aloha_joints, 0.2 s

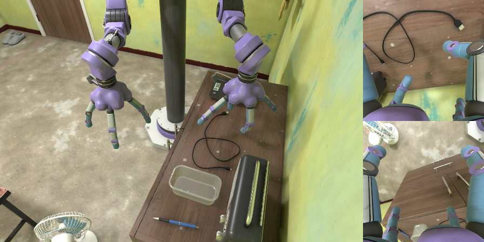R joints 49 0 55 47 -131 -42, 736 -258 92, 0 0 -100, 0 100 0, 195, tips 0 -110 179, 109 0 179, 0 109 179, -109 0 179. L joints 56 -6 43 37 -121 54, 770 189 103, 3 1 -100, -99 -14 -3, 104, tips 0 69 179, 146 0 157, 0 -55 179, -146 0 157. Camera 1344 -76 720, -68 6 -73, 9 100 0
[0.984, -0.105, 0.744, 0.650, -2.110, 0.942, 0.53, 0.000, 0.069, 0.179, 0.146, 0.000, 0.157, 0.000, -0.055, 0.179, -0.146, 0.000, 0.157, 0.850, 0.000, 0.964, 0.828, -2.284, -0.741, 1.00, 0.000, -0.110, 0.179, 0.109, 0.000, 0.179, 0.000, 0.109, 0.179, -0.109, 0.000, 0.179]

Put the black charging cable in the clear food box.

[1.002, -0.124, 0.703, 0.592, -2.018, 0.670, 0.42, 0.000, 0.057, 0.178, 0.146, 0.000, 0.157, 0.000, -0.042, 0.174, -0.146, 0.000, 0.157, 0.850, 0.000, 0.964, 0.829, -2.283, -0.742, 1.00, 0.000, -0.110, 0.179, 0.109, 0.000, 0.179, 0.000, 0.109, 0.179, -0.109, 0.000, 0.179]
